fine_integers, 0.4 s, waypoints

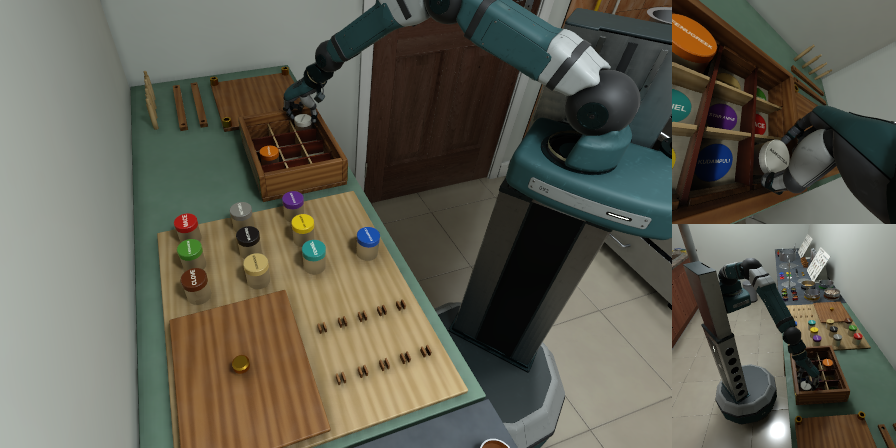R 8 -721 79, -23 1 -97, 24 -97 -6, 34, tips 15 12 124, 15 80 125, 6 44 74. Base. Camera 921 7 767, -60 -40 -70, -56 83 1
836,-72075,7866,-30599,-3828,3592,3442,1508,1249,12419,1496,8030,12537,636,4352,7374,0,0,0

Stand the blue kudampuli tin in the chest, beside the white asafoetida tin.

3051,-69019,12088,-30680,-3855,3391,4081,1504,849,12419,1496,8530,12537,638,4354,7374,0,0,-1
